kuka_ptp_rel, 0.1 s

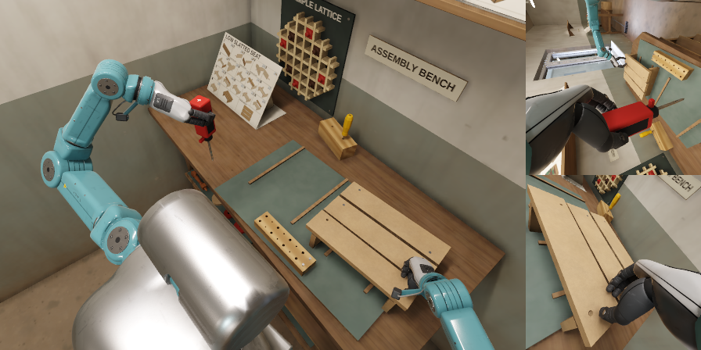R joints 84 63 -82 111 66 -55 30, 517 -247 128, 1 0 -100, 91 41 1, 30, tips 14 23 124, 23 67 125, 6 68 125. L joints 125 95 -66 115 123 -76 -71, 376 378 452, 79 6 -61, -7 100 0, 36, tips 15 -21 124, 24 -72 126, 6 -71 125. Torso joints 314. Base. Camera 21 -173 959, 47 44 -77, 68 -73 0

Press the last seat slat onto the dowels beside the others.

R: GRIP(14.7)
L: GRIP(20.4)
